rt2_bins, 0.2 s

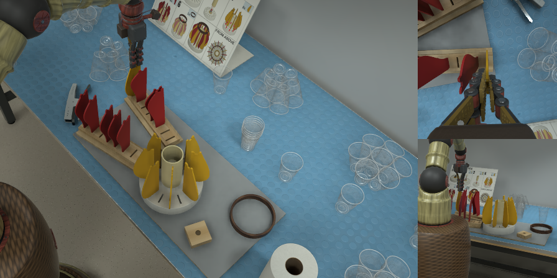R 621 428 1039, -1 -1 -100, -16 99 -1, 3. Base. Camera 293 -598 2096, 32 49 -81, 90 -44 9

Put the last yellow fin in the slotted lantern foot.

0 128 128 141 128 128 128 255 128 128 128
